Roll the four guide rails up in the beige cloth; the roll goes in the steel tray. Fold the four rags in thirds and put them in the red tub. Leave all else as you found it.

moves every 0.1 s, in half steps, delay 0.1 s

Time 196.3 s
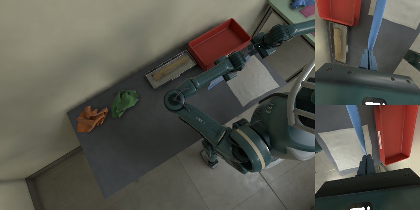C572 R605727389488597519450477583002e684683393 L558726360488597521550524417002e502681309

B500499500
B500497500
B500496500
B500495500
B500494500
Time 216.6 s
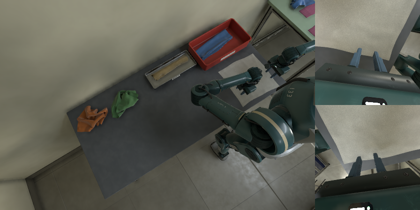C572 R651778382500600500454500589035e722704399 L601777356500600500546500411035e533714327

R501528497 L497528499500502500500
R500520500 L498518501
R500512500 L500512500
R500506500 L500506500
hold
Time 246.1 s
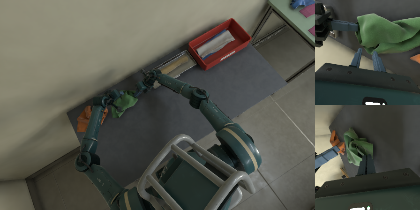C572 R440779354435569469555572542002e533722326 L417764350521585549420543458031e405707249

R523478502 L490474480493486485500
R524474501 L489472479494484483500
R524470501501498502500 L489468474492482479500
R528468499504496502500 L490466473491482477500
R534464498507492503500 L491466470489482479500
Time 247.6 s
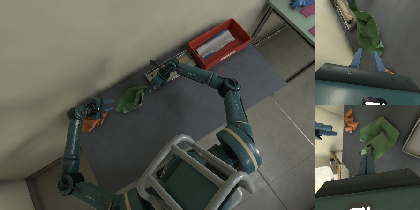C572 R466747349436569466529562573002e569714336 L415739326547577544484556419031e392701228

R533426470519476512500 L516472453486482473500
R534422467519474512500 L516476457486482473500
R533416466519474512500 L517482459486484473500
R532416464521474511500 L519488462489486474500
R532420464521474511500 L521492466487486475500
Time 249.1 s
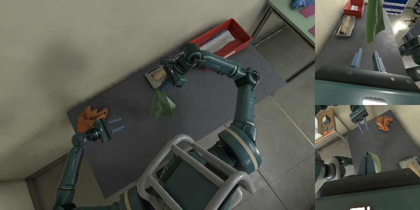C572 R487693327439570463460513591002e582695338 L434730298575548545546512412031e388701199

R509464488514484508500 L521496485493494485500
R506474491510488505500 L514498489495496491500
R504486495505494504500 L509500492496498493500
R502494499
R502498499501498502500 L502500499
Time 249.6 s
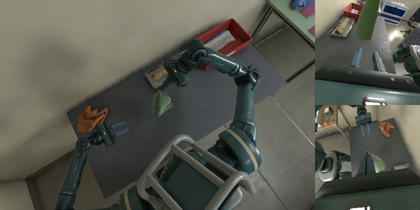C572 R489685324439571463449501586002e581692339 L439729294578542547551501414031e389701194

hold
R500500500
hold
hold
hold
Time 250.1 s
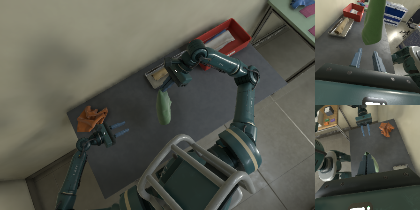C572 R489684324439570463448500586002e581692339 L439729294578542546551500414031e389701194

hold
hold
hold
hold
hold
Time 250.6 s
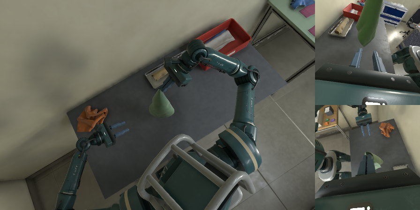C572 R489684324439570463448500586002e581692339 L439729294578542546551500414031e389701194

hold
hold
hold
hold
hold
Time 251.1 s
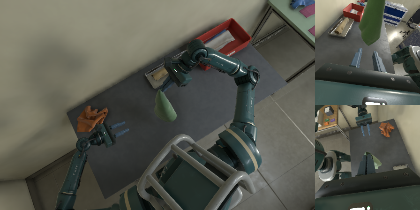C572 R489684324439570463448500586002e581692339 L439729294578542546551500414031e389701194

hold
hold
hold
hold
hold
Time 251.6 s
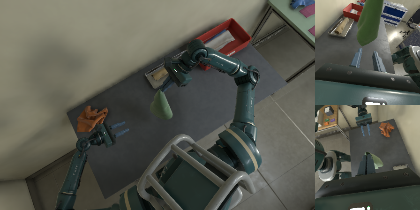C572 R489684324439570463448500586002e581692339 L439729294578542546551500414031e389701194

hold
hold
hold
hold
hold
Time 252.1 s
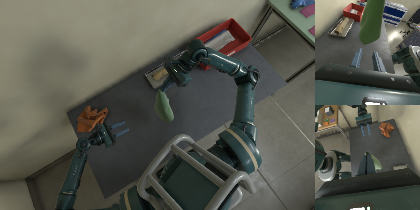C572 R489684324439570463448500586002e581692339 L439729294578542546551500414031e389701194

hold
hold
hold
hold
hold
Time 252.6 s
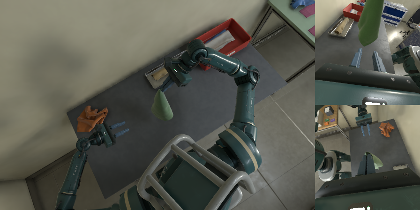C572 R489684324439570463448500586002e581692339 L439729294578542546551500414031e389701194

hold
hold
hold
hold
hold
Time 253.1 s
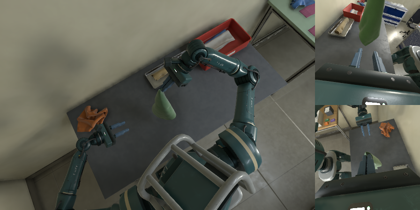C572 R489684324439570463448500586002e581692339 L439729294578542546551500414031e389701194

hold
hold
hold
hold
hold
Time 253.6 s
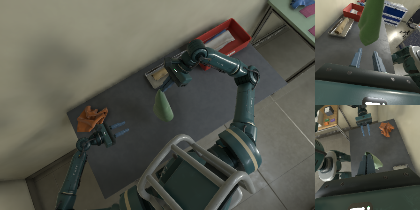C572 R489684324439570463448500586002e581692339 L439729294578542546551500414031e389701194

hold
hold
hold
hold
hold
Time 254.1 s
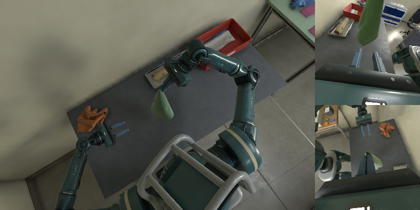C572 R489684324439570463448500586002e581692339 L439729294578542546551500414031e389701194

hold
hold
hold
hold
hold
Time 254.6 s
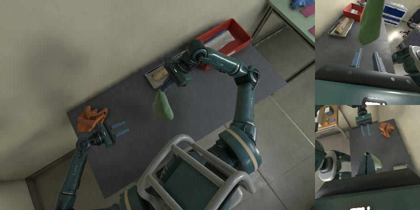C572 R489684324439570463448500586002e581692339 L439729294578542546551500414031e389701194

hold
hold
hold
hold
hold
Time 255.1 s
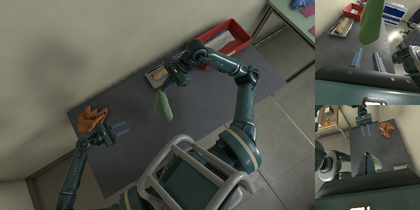C572 R489684324439570463448500586002e581692339 L439729294578542546551500414031e389701194

hold
hold
hold
hold
hold
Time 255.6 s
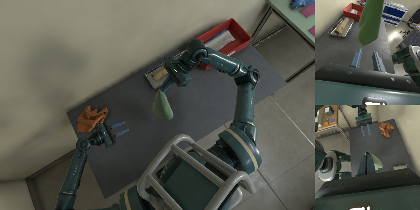C572 R489684324439570463448500586002e581692339 L439729294578542546551500414031e389701194

hold
hold
hold
hold
hold
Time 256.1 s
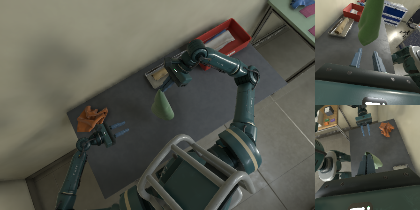C572 R489684324439570463448500586002e581692339 L439729294578542546551500414031e389701194

hold
hold
hold
hold
hold
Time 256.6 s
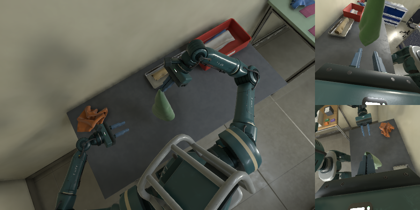C572 R489684324439570463448500586002e581692339 L439729294578542546551500414031e389701194

hold
hold
hold
hold
hold
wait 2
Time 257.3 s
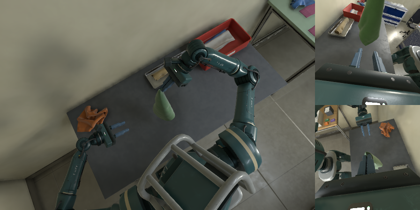C572 R489684324439570463448500586002e581692339 L439729294578542546551500414031e389701194

hold
hold
hold
hold
hold
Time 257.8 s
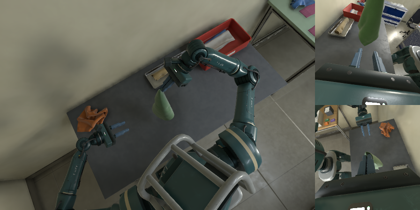C572 R489684324439570463448500586002e581692339 L439729294578542546551500414031e389701194

hold
hold
hold
hold
hold
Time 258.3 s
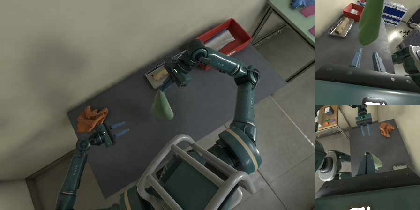C572 R489684324439570463448500586002e581692339 L439729294578542546551500414031e389701194

hold
hold
hold
hold
hold
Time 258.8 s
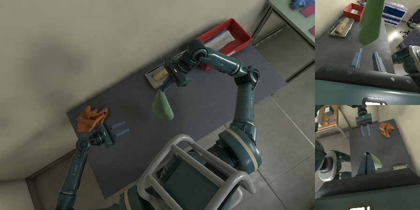C572 R489684324439570463448500586002e581692339 L439729294578542546551500414031e389701194

hold
hold
hold
hold
hold
R500502500503496498500
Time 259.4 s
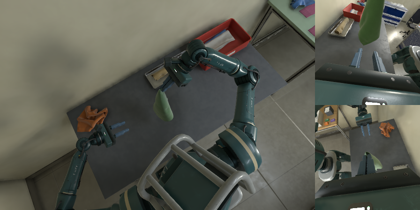C572 R489684324439570463448500586002e581692339 L439729294578542546551500414031e389701194

R500502500508494498500
R498502501511490498500
R499504503511488498500
R499506503512486497500
R499506506514484496500
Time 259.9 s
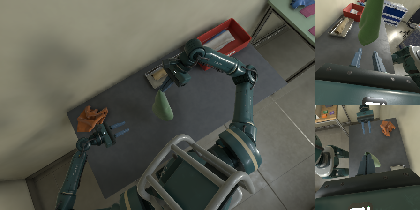C572 R489685324443574464442495581002e579691339 L439729294578542546551500414031e389701194

R498506504518482496500
R498506504518480496500
R499508506520478495500
R499508506520478495500
R499508506523476495500
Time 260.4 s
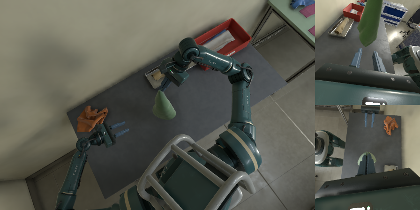C572 R488687326453582468428486568002e573689340 L439729294578542546551500414031e389701194

R499508506523474495500
R500508507522474494500e487476501 Le500502500
R498508508525474494500e491470501
R498508508525474494500e497466499
R497508507525474494500e499464498
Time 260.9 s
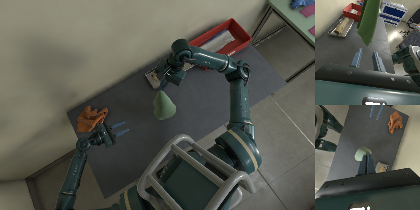C572 R488689327464590476413477545002e569684341 L439729294578542546551500414031e389701194

R498508508525472494500e496468498
R498508508526472493500e495464496
R497508511526472493500e493472497
R496506509527472495500e487482498
R496508509526472493500e489480497
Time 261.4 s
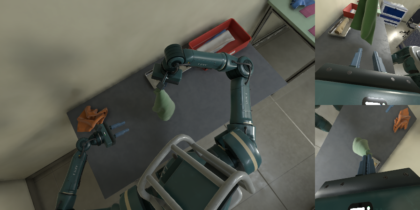C572 R487691330474596490404476516002e567675340 L439729294578542546551500414031e389701194

R498508508525472494500e497472495
R496506509525472494500e500476496
R496504509525474494500
R496506509523476495500e495482496
R495506508522476494500e501476494
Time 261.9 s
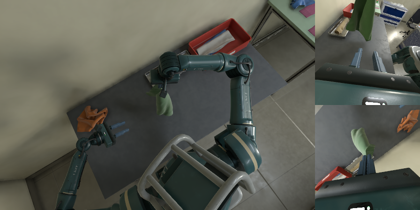C572 R486693332480598507403481486002e565670339 L439729294578542546551500414031e389701194

R497504507520476495500e500480496
R497504507520476495500
R495504508518480496500
R495504508518480496500
R497504507517482497500
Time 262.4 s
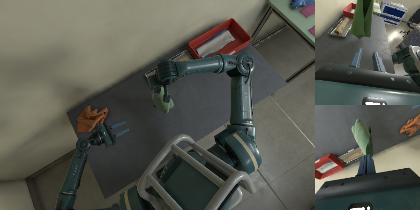C572 R485694334482596521407490464002e565666338 L439729294578542546551500414031e389701194

R499504506514484496500
R499502506512486497500
R498502504511488498500
R498502504509490499500
R499500503508492498500
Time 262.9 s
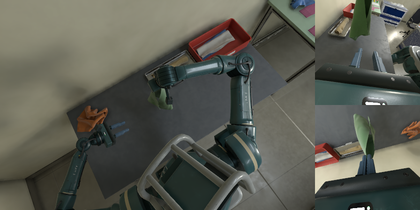C572 R485695336481594530413498451002e564666338 L439729294578542546551500414031e389701194

R499500503
R498500501502498499500
hold
hold
hold
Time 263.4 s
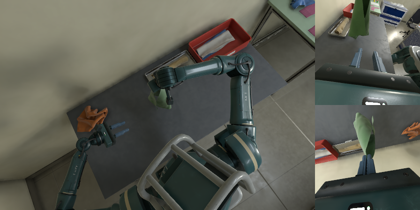C572 R485695336481593532414500448002e564666338 L439729294578542546551500414031e389701194

hold
hold
hold
hold
hold
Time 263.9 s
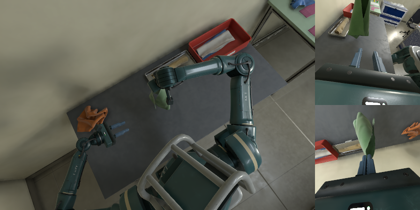C572 R485695336481593532414500449002e564666338 L439729294578542546551500414031e389701194

hold
hold
hold
hold
hold
